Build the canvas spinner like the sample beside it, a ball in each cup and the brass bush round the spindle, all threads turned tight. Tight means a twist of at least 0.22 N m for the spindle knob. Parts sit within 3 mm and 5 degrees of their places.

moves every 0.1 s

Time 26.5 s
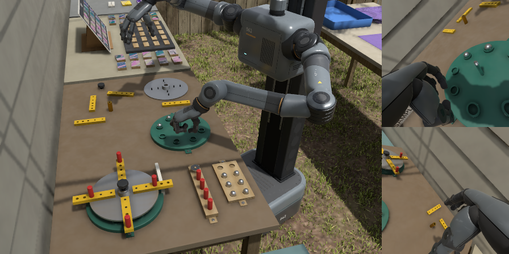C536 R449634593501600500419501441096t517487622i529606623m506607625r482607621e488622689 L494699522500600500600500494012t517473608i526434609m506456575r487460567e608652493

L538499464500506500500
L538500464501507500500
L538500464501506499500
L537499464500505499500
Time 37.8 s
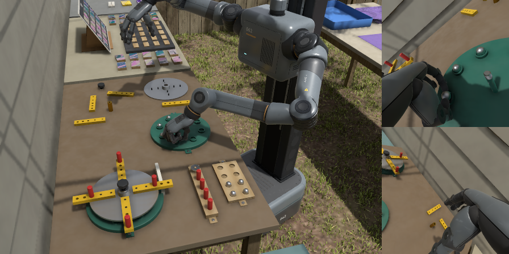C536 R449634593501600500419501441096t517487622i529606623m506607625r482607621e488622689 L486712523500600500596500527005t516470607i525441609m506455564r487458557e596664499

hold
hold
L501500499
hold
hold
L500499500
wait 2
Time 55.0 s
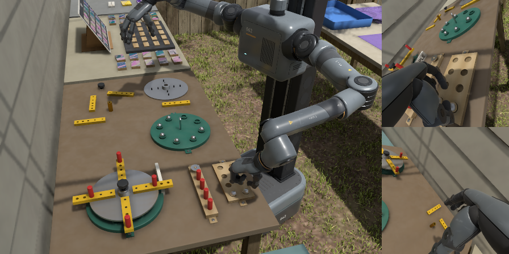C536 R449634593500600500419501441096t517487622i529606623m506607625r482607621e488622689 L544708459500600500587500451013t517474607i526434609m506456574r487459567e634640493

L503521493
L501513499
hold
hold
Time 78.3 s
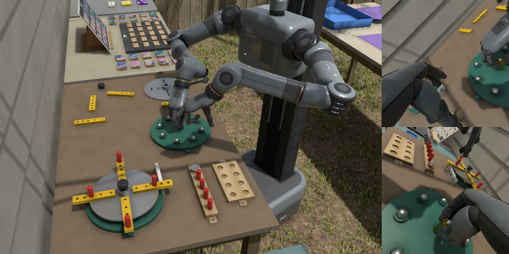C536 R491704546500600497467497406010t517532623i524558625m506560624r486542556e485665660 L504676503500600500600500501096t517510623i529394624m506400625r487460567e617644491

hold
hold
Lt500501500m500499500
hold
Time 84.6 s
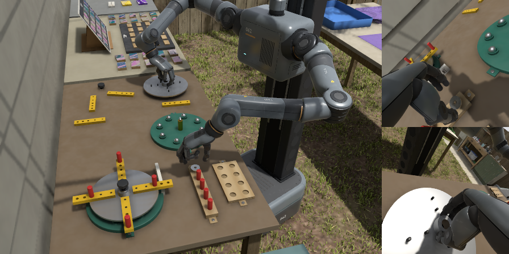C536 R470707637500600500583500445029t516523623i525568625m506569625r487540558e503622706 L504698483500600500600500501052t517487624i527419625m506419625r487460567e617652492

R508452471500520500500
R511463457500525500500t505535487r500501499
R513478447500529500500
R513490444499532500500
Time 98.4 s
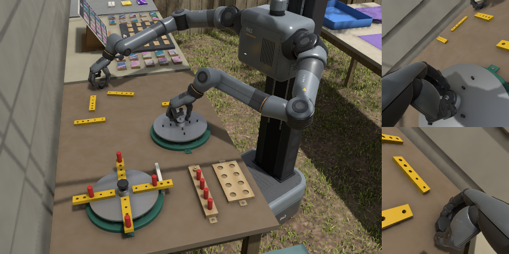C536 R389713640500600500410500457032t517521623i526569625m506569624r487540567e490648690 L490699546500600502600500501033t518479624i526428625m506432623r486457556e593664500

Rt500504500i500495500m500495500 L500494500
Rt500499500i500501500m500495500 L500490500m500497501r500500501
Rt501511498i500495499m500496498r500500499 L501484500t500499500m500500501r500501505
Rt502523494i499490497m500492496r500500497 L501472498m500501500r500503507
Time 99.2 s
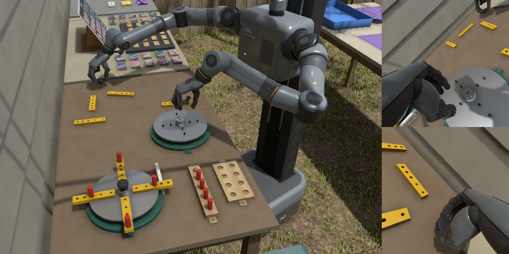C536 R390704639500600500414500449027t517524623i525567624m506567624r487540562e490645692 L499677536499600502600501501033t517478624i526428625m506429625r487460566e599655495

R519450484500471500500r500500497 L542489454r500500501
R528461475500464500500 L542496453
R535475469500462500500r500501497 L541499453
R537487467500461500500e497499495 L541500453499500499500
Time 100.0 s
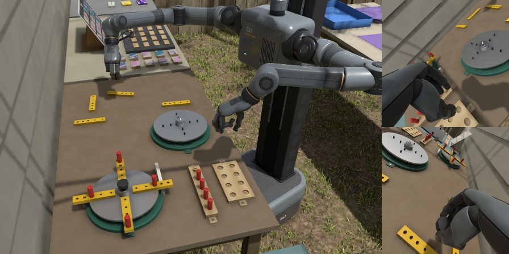C536 R416687616499600500502500400027t517524623i525567624m506567624r487542557e487641687 L532676497500600501600500501033t517478624i526428625m506429625r487460566e647629498

R532501472500460500500 L521499476e514467513
R531501472500461500500 L511500487e505482507
R530501472501462499500 Le501494502
R530500472501461499500
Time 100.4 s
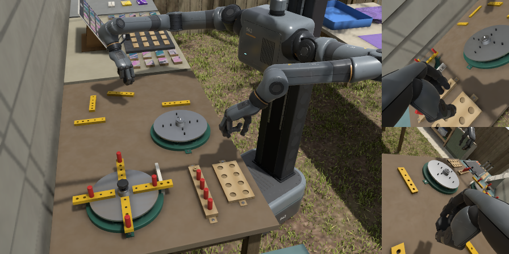C536 R430688603500600500558500418027t517524623i525567624m506567624r487542557e482645674 L538676490499600500600501501033t517478624i526428625m506429625r487460566e651620501

R530500473501461500500
R530500473500462500500
R531500473500462500500e494495466
R531499472501461500500e495483467
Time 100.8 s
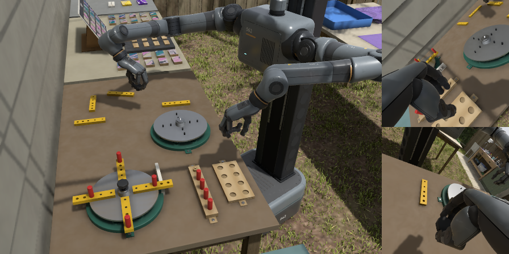C536 R445688589500600500596500472027t517524623i525567624m506567624r487542557e478645659 L538676490500600500600500501033t517478624i526428625m506429625r487460566e651620501

R532499471501462500500e495476465
R533500470500462500500e498475466
R534500470500462500500e500474462
R537500468500462500500e504473459 Le500502500
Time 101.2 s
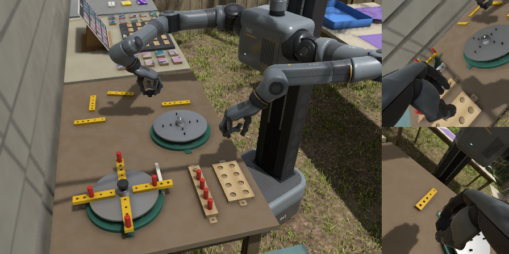C536 R459688576500600500595500531027t517524623i525567624m506567624r487542557e477634643 L538676490500600500600500501033t517478624i526428625m506429625r487460566e651620501

R539499466500462500500e508472457
R542499462500463500500e514470453
R545500460501465500500e521471449
R545500460501473500500e524480453
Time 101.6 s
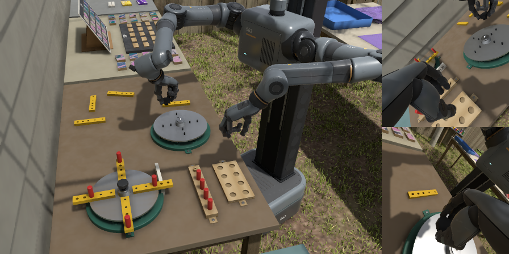C536 R478688559500600500565500576027t517524623i525567624m506567624r487542557e483622622 L538676490500600500600500501033t517478624i526428625m506429625r487460566e651620501

R543500462500483500500e522494460
R534501470499492500500
R524500479
R512500489
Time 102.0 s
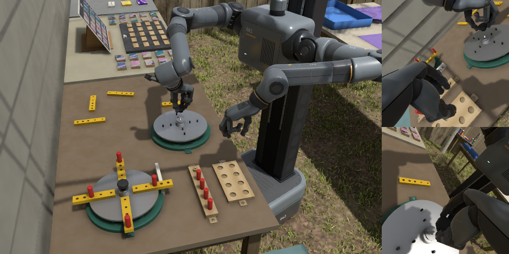C536 R491688547500600500556500583027t517524623i525567624m506567624r487542557e491621609 L538676490500600500600500501033t517478624i526428625m506429625r487460566e651620501

hold
hold
hold
hold
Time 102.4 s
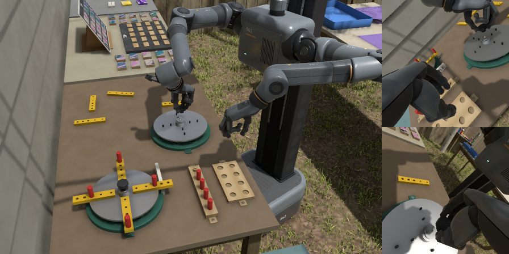C536 R492688546500600500557500582027t517524623i525567624m506567624r487542557e491621608 L538676490500600500600500501033t517478624i526428625m506429625r487460566e651620501

hold
R500502500
R499504500
R498505500501500500500
R498505500
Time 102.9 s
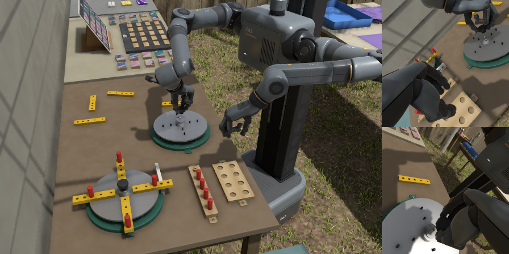C536 R491689546500600500557500582027t517524623i525567624m506567624r487542557e491622607 L538676490500600500600500501033t517478624i526428625m506429625r487460566e651620501

R498505500500500501500
R499505500500500501500
R499505500
R498505500
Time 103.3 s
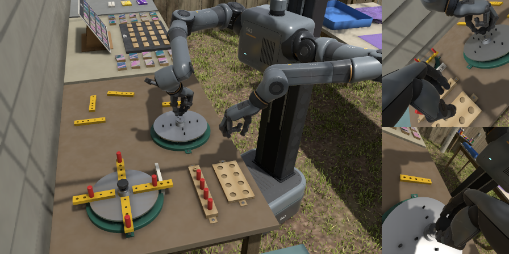C536 R490692546499600501557500582027t517524623i525567624m506567624r487542557e492624607 L538676490500600500600500501033t517478624i526428625m506429625r487460566e651620501

R498505499
R499506500501500500500
R500506500
R500505500
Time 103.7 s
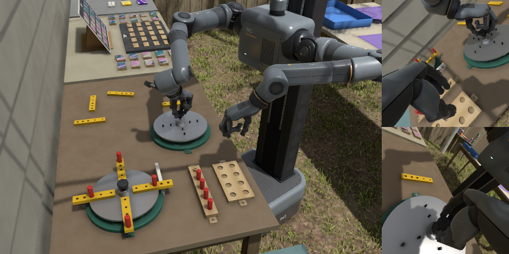C536 R490694546499600502557499582027t517524623i525567624m506567624r487542557e492625606 L538676490500600500600500501033t517478624i526428625m506429625r487460566e651620501

R500505500
R500505500
hold
hold
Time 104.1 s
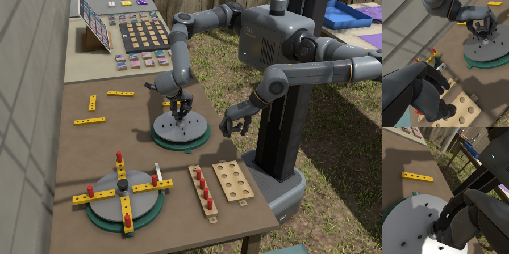C536 R490696546499600502557499582027t517524623i525567624m506567624r487542557e492626606 L538676490500600500600500501033t517478624i526428625m506429625r487460566e651620501

hold
Re499504501
Re498509503
R499501500500504500500e495514505
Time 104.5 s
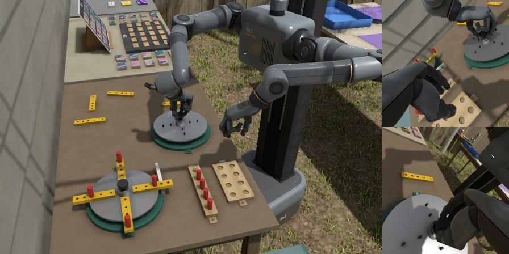C536 R490696546499600502557499582027t517524623i525567624m506567624r487542557e492628606 L538676490500600500600500501033t517478624i526428625m506429625r487460566e651620501

R500501500499515500500e493511509
R500501500499528501500
R500501501499541501500
R500501501499549500500
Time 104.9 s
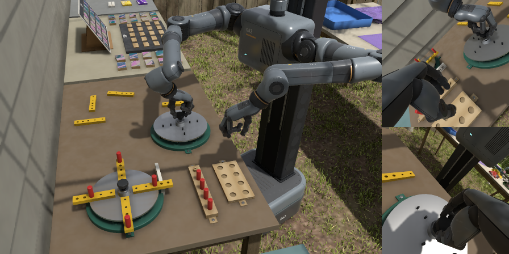C536 R490696546498600501584501554027t516524623i525567624m506567624r487542557e487631613 L538676490500600500600500501033t517478624i526428625m506429625r487460566e651620501

R500501501499552500500t505530490m500486495r500501499e479496540
R501501501499552500500
R501501501499552500500
R502501502499553500500e487487550
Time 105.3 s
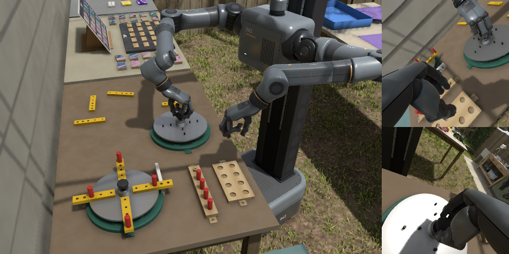C536 R490696546499600502598502479027t517524623i525567624m506567624r486543556e479629632 L538676490500600500600500501033t517478624i526428625m506429625r487460566e651620501

R502502502499552501500
R502502501499550501500
R502502501499545500500e500475529
R502502501499540500500e505463516
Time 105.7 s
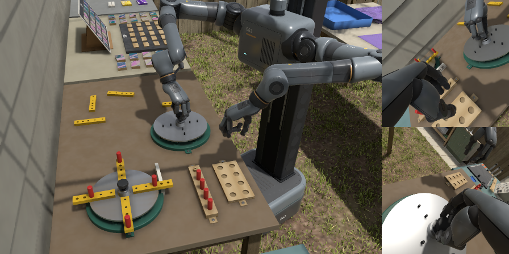C536 R490695546499600502558502418027t516524623i525567624m506567624r486543556e477620648 L538676490500600500600500501033t517478624i526428625m506429625r487460566e651620501

R502502501499535501500e510454503
R502502501499530501500e511460497
R502502501499527500500
R502502501500525499500
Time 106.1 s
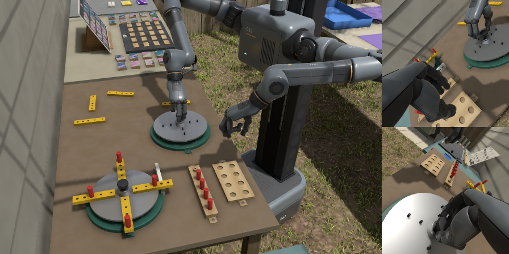C536 R491695546498600501514502401027t516524623i525567624m506567624r486543556e481605649 L538676490500600500600500501033t517478624i526428625m506429625r487460566e651620501

R503502501500529500500
R503502501499537500500
R502502500499543500500e495521495
R502502499499547501500
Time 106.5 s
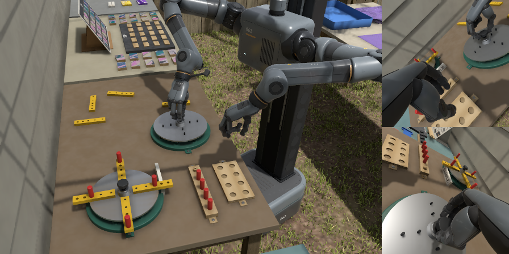C536 R491696546500600502462501407027t516524623i525567624m506567624r486543556e479613650 L538676490500600500600500501033t517478624i526428625m506429625r487460566e651620501

R502502499499550501500e500510469
R502502499499552501500t507530489
R502501499499552501500e507506455
R502501498499552501500
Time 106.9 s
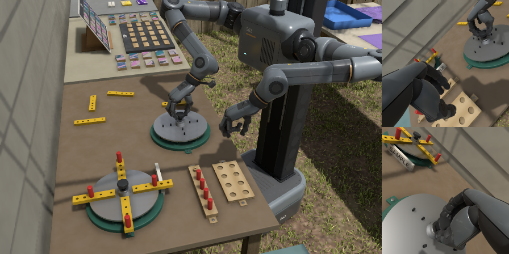C536 R490696546499600501405500470026t517524623i525567624m506567624r486543556e480616635 L538676490500600500600500501033t517478624i526428625m506429625r487460566e651620501

R502501497500549501500e513510455 L501500499
R502501498500540501500
R502501498500530501500
R502501498500516500500
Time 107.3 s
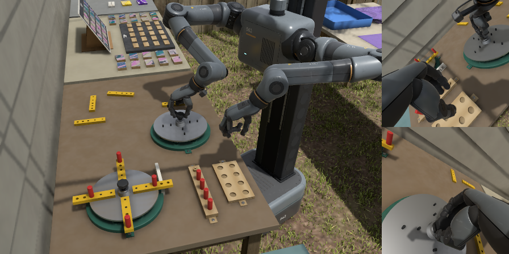C536 R490696546499600501402498521026t518525623i525568625m506568625r486543556e484621621 L538676490500600500600500501033t517478624i526428625m506429625r487460566e651620501

R502501498500505500500t504529491i499483495m500484494
hold
hold
R501502498t503520494i499487497m500489496 L500501499
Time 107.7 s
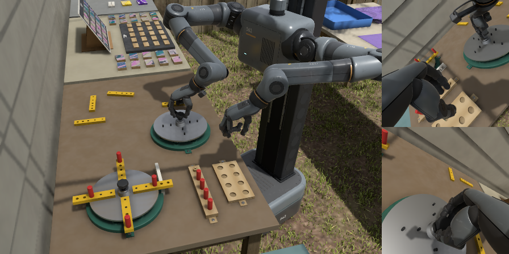C536 R490696546499600501403498525026t518525623i525568625m506568625r486543556e484621619 L538676490500600500600500501033t517478624i526428625m506429625r487460566e651620501

Rt501506499i500496499m500496499
Rt500499500i500501500m500501500
Rt500499500i500501500m500501500
Rt500498500i500501500m500501500
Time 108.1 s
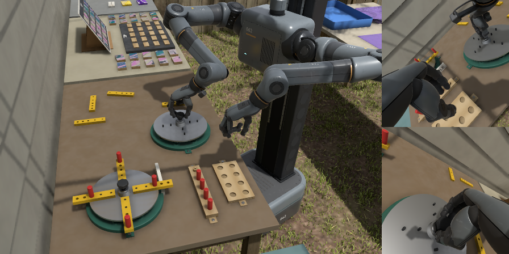C536 R491696545499600501403498525031t517523623i526570625m506571625r486543556e484621619 L538676490500600500600500501033t517478624i526428625m506429625r487460566e651620501

Rt501498500i500502500m500501500
Rt500494500i501506500m500505500r500499502
R501501500500498500500t500492500i501509500m500509499r500498506
R501500500500488499500i501506500m500509499r500497506e497494508
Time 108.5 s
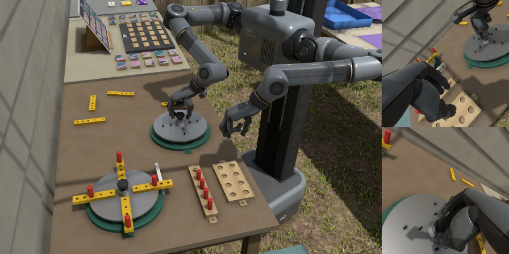C536 R491696545499600501402499521044t517517623i526578625m506578625r487541560e484621619 L538676490500600500600500501033t517478624i526428625m506429625r487460566e651620501

R500499500500475499500m500504499r500498506
R500499501501461500500m500499500r500499505
R501499502501451500500m500498500e489490538
R501500502501447499500t499500500
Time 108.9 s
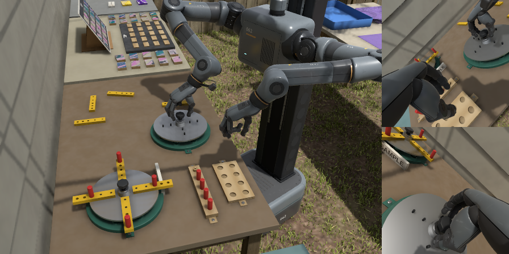C536 R491696545499600502408500460048t517514623i526579625m506579624r487540566e481617631 L538676490500600500600500501033t517478624i526428625m506429625r487460566e651620501

R501500501501447499500e492493545
R500500501500447499500
R500499502500447498500r500500501e500490534 L500500500
R500500502501453498500
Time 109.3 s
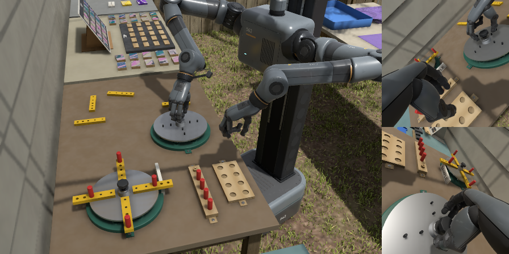C536 R492696546499600502457501410048t516515623i526579625m506579624r487540566e479614649 L538676490500600500600500501033t517478624i526428625m506429625r487460566e651620501

R499500501501459499500e506476505
R499500501500463499500
R499498500500470499500
R498499500500475500500e505488490
